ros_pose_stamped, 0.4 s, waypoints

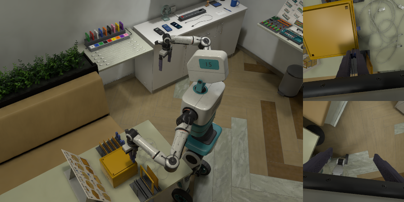R 501 -259 392, 0 0 -100, 0 -100 0, 128. L 273 525 213, 1 0 -100, -36 -93 0, 15. Base. Camera -399 1376 1906, 37 -59 -72, -84 -55 2
right_pose: {position: {x: 0.5006, y: -0.2593, z: 0.3922}, orientation: {x: -1.000, y: 0.000, z: 0.000, w: 0.000}}
right_gripper: {position: 0.1280}
left_pose: {position: {x: 0.2725, y: 0.5246, z: 0.2126}, orientation: {x: -0.983, y: 0.183, z: -0.005, w: 0.001}}
left_gripper: {position: 0.0151}
base: {forward: 0.0000, left: 0.0000, turn_left: 0.000}

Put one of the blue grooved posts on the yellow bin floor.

right_pose: {position: {x: 0.5006, y: -0.2586, z: 0.3923}, orientation: {x: -1.000, y: 0.000, z: 0.000, w: 0.000}}
left_pose: {position: {x: 0.2689, y: 0.5287, z: 0.2092}, orientation: {x: -0.983, y: 0.182, z: 0.000, w: 0.000}}
left_gripper: {position: 0.0000}
base: {forward: 0.0000, left: 0.0001, turn_left: 0.000}
